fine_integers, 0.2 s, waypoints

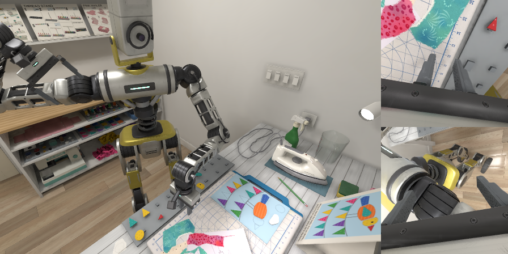R 127 -241 1264, -8 55 -83, 48 -71 -51, 110. L 408 89 823, 0 0 -100, -85 -53 0, 32. Base. Camera 832 -7 1489, -81 24 -54, 29 96 -2
12711,-24150,126389,-24693,-6658,-859,11000,40839,8910,82302,27482,-15178,-50,3216,0,0,0

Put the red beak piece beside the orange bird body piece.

12713,-24186,126387,-24687,-6656,-862,11000,39330,3085,82230,27080,-15908,-43,3216,-1,1,1
